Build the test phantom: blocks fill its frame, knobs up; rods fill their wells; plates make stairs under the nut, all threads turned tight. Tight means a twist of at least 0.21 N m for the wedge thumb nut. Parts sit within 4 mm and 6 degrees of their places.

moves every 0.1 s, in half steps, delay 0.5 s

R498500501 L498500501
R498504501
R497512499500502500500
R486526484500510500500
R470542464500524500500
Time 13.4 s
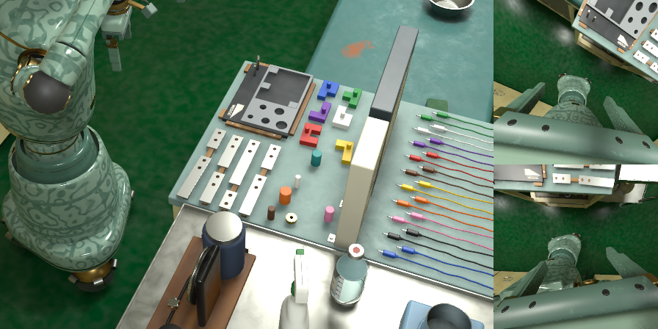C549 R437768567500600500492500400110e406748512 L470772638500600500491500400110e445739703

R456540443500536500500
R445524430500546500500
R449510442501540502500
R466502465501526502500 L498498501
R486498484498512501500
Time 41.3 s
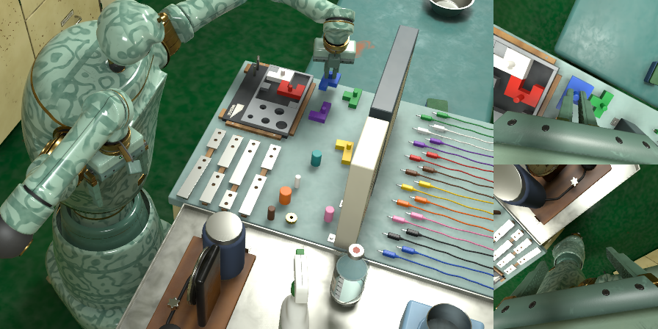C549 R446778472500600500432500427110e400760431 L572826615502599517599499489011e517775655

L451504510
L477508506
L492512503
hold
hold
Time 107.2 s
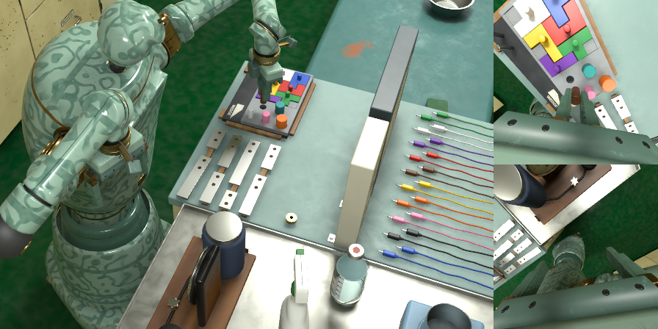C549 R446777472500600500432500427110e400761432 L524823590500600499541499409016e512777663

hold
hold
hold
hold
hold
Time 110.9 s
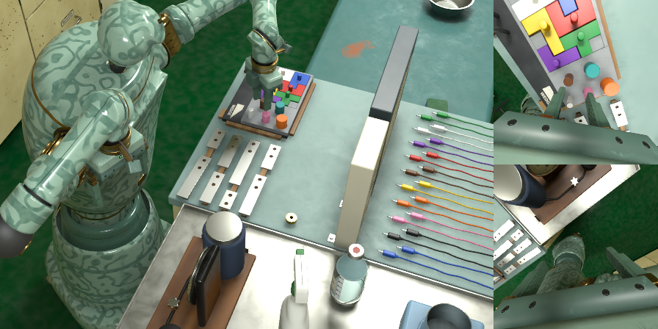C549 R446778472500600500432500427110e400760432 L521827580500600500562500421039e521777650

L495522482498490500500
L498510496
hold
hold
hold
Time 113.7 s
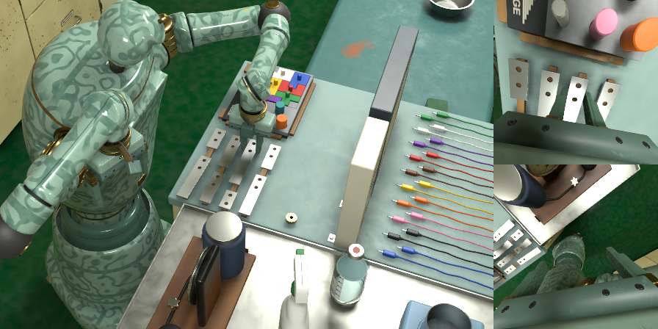C549 R446778472500600500432500427110e400761432 L515838554499600499593500465029e530783626

L499482512
L499494536
L503498562
L505500593
L506500615
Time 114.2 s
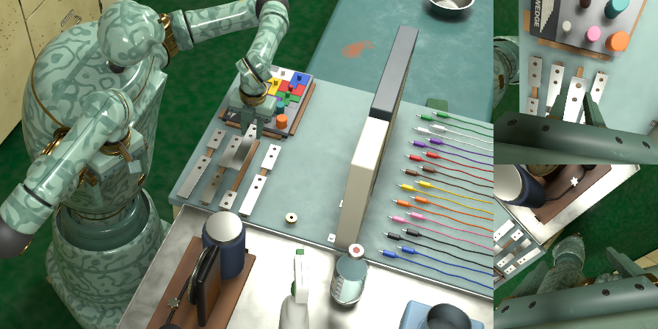C549 R446778472500600500432500427110e400761432 L515822554500600499593500464029e528774626

L505500625502500500500
L505500627
L505500625
L505500625
L505498625502502500500
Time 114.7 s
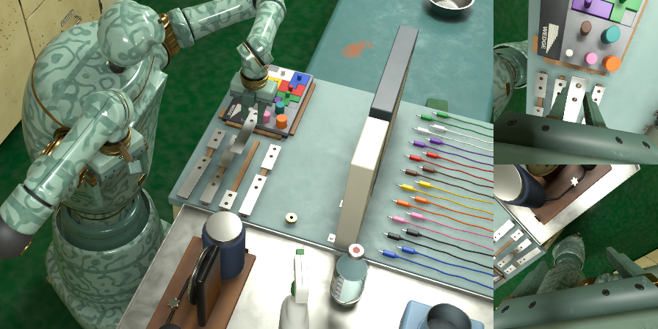C549 R446778472500600500432500427110e400761432 L516821570500600499593500464029e522776647

L507498623
L506500609
L505500593
L503502562
L502504532500500500500
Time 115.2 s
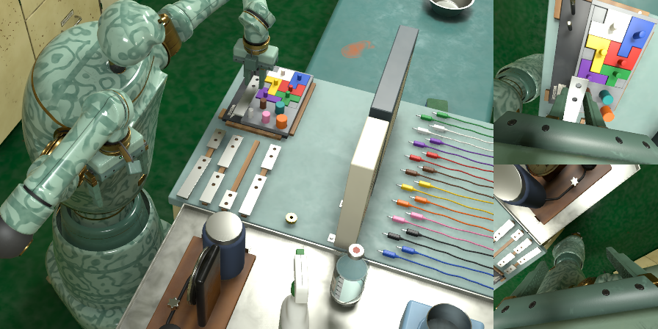C549 R446778472500600500432500427110e400761432 L518821605500600499593500464029e499784677

L501508512
L502510504
L500508500
hold
hold
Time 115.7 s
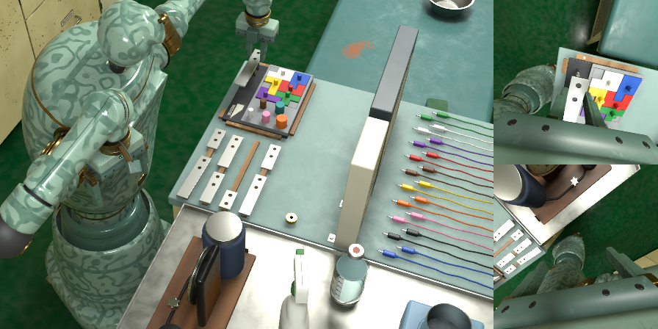C549 R446777472500600500432500427110e400761432 L520821629500600499593500463029e483793687

hold
hold
hold
hold
L500500502500498500500
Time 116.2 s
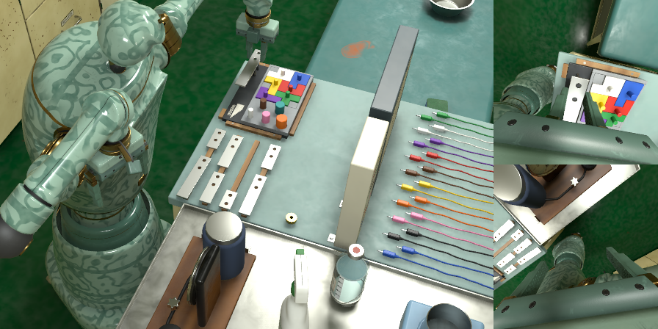C549 R446778472500600500432500427110e400761432 L520823629500600499593500463029e483793687

L500502502502496500500
L500506502
L500508500
L500510500
L498512500
L498514502
L498518502
L500516500
L500512500
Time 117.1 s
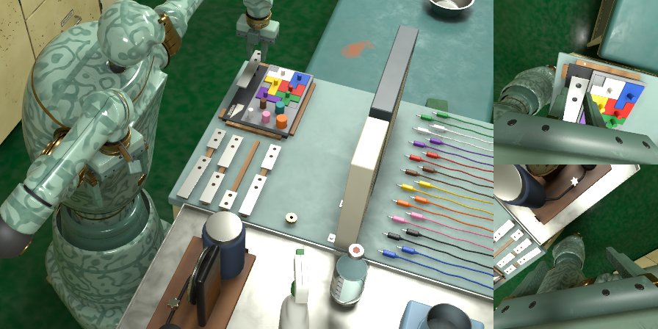C549 R446778472500600500432500427110e400761432 L520825630500600500594500465029e482793687

L500512500
L500510500498500500500
hold
hold
L500504500
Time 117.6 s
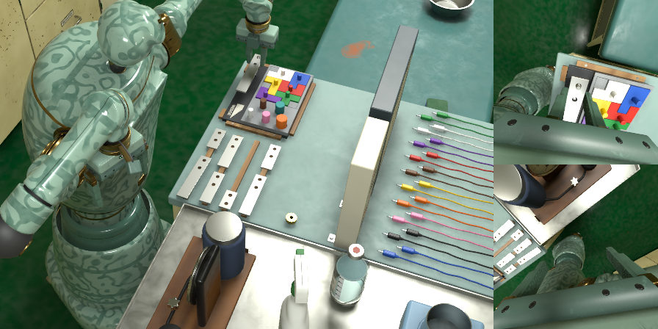C549 R446777472500600500432500427110e400760432 L520829630501600501594500465029e481794688

L500514500
L500528500
L500534500
L500528500
L498518500
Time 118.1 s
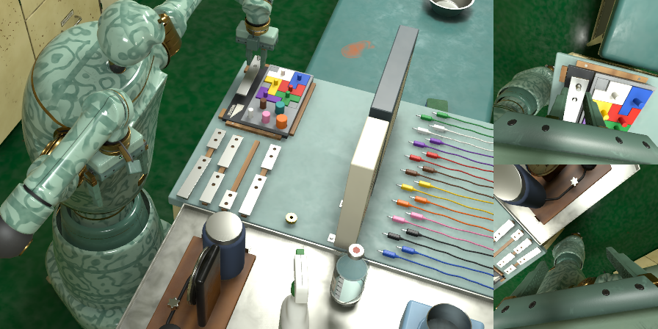C549 R446778472500600500432500427110e400761432 L520830630501600500594499465029e480795688

L500510500
L500504502502500500510
L500500502502500500506
hold
hold
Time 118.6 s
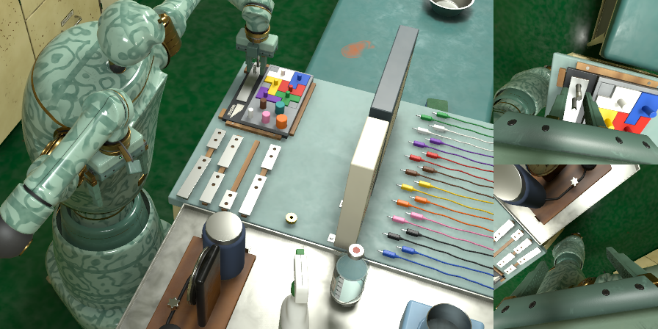C549 R446778472500600500432500427110e400761432 L520837630500600499594499465029e479796689

hold
L498490500
L498478500
L500458498
L501444492
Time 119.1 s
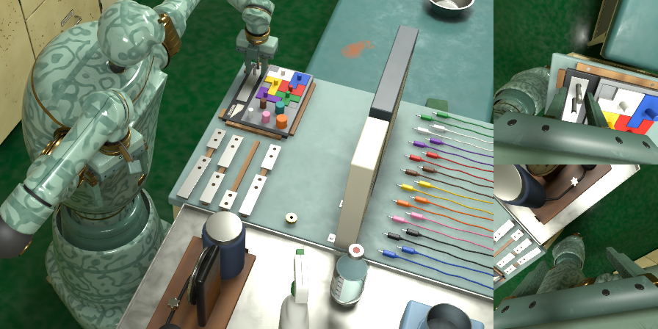C549 R446778472500600500432500427110e400761432 L520838630500600500594500465035e479796689

L502452472
L506470446500500500504
L509486410e583456456
Re500498500 L509496380500502500500e601442433
L503500370
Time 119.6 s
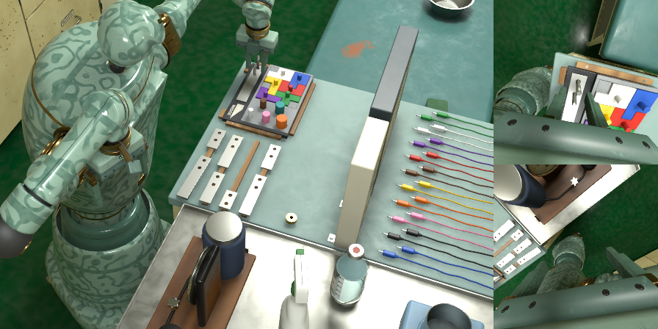C549 R446778472500600500432500427110e400761432 L520830629501600500594499465035e481794688

L496500367500502500500
L484500368
L471500372498504500500
L457500377e565480384
L444500386e551482381
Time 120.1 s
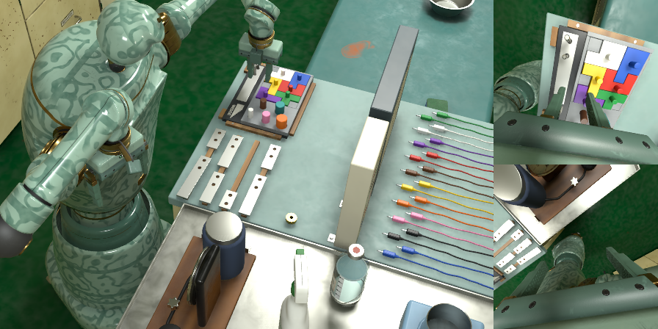C549 R446778472500600500432500427110e400760431 L522826604500600501593500464039e504782673

L430500391496502500500
L419500396
L407504401498502500500
L400510409498502500500
L411526423498502502500
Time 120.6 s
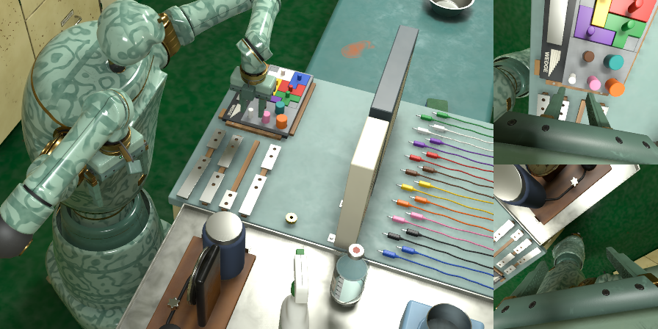C549 R446778472500600500432500427110e400760432 L512826570500600501593500462039e524775641

L428540441498502502500
L456536467
L481522487
L494510498
hold
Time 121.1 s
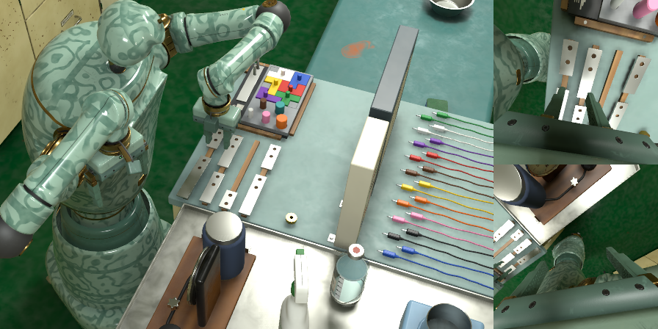C549 R446778472500600500432500427110e400760432 L488829544500600501592500461039e528775605

L500500500
hold
hold
hold
hold
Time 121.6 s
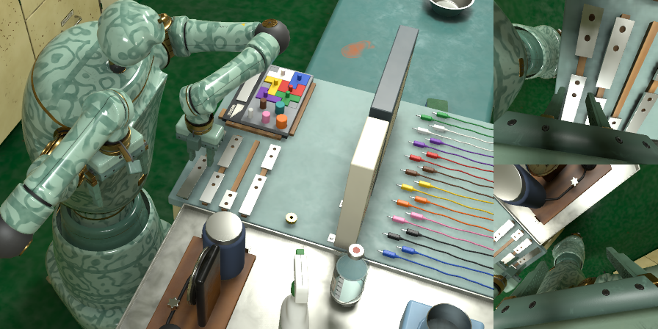C549 R446778472500600500432500427110e400760432 L482835540499600500592501460039e528778597

L498506500
L498512500498502500500
L498516500
L498518500
L498516500
L498510502
L498504502
L500500500500500500461
